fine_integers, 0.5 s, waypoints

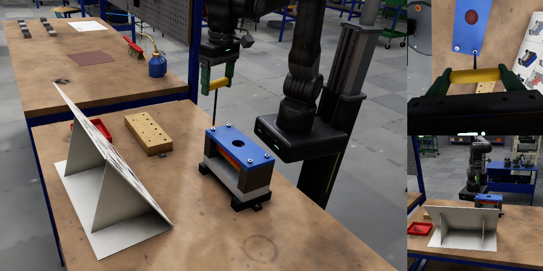R 516 182 287, 0 0 -100, 91 42 0, 84. Base. Camera 881 934 624, -35 -78 -51, -93 37 6
51565,18165,28744,16876,26496,59,8417,0,0,0

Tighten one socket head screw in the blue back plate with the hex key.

51488,18145,27158,19859,24342,52,7000,-8,16,1
